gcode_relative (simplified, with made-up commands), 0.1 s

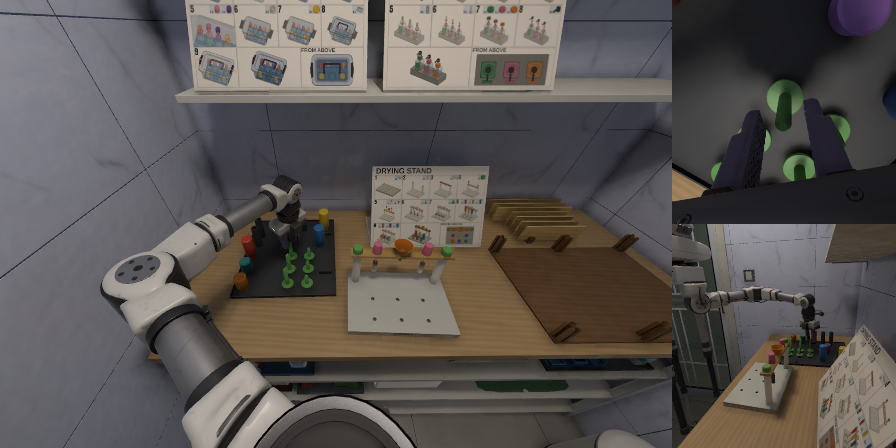R 813 153 89, 10 11 -99, 77 -64 1, 31. Base. Camera 255 -1 640, 76 -1 -65, -1 -100 0

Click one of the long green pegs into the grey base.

G91 G1 X-0.1 Y-0.1 Z-11.7
